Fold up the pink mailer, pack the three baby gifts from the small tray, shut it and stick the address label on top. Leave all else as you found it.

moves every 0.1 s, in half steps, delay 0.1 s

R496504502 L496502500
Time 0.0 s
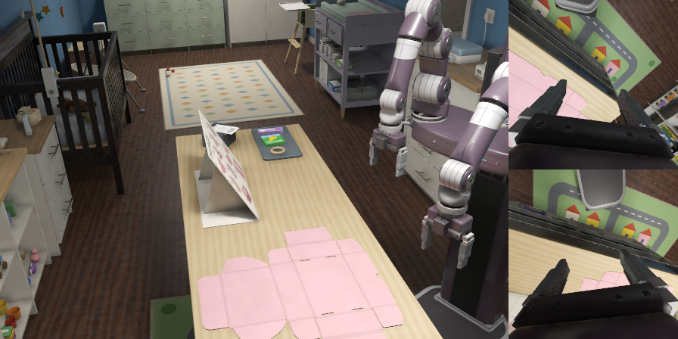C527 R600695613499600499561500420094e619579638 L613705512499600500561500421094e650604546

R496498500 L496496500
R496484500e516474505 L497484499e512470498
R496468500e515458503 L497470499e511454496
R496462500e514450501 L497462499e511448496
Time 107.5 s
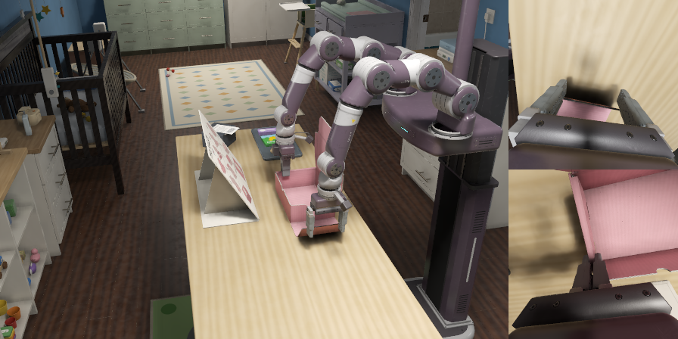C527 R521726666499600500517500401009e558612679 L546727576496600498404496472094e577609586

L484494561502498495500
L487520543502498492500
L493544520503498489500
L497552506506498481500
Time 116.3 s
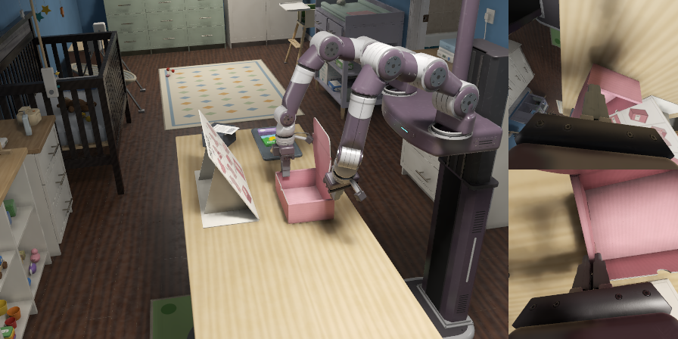C527 R521726665499600499514499401009e558612679 L556712602493586551405510470000e582599581

L460502522
L467500532
L478500535
L487502535
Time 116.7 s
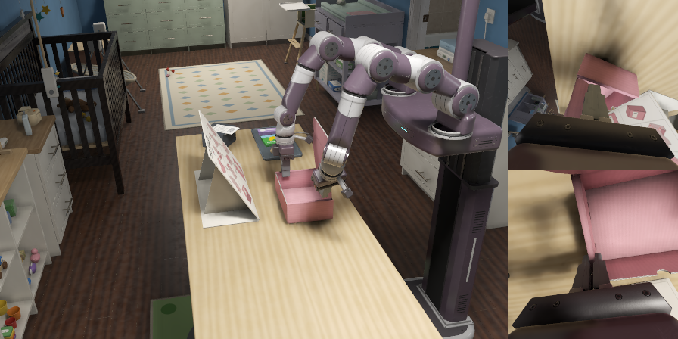C527 R521726666499600499514499401009e558612679 L548712607493586551405510470000e579601586

L495502528
L499502519
L500490491494502501515
L500466450479506500500
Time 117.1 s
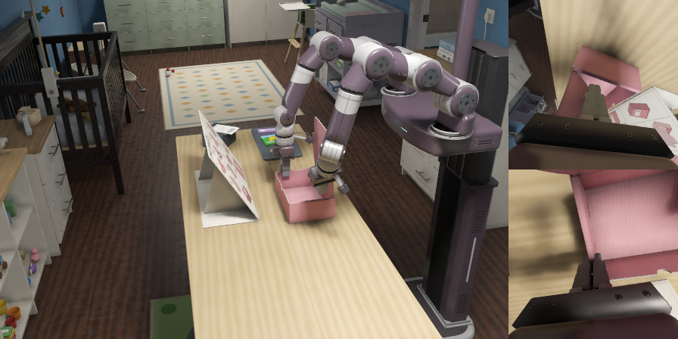C527 R521726666499600499516499401009e558612679 L547712611493586550405509470000e578600590

L499448423470508498530
L498444414466508496500
L498450421469508497508
L498462437474506498500
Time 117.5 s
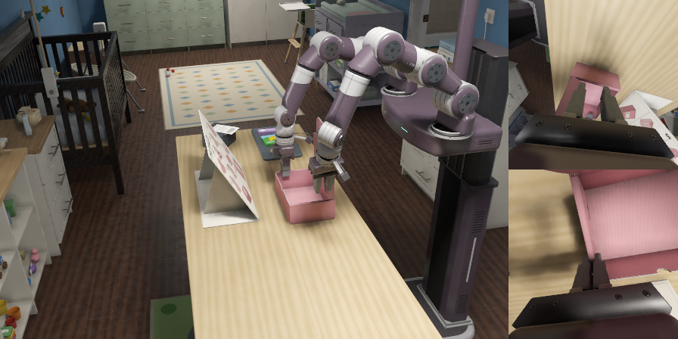C527 R521726666499600500516500401009e558612679 L546700595496595531404504474038e584590589

L498476460481504499500
L499490482
hold
hold
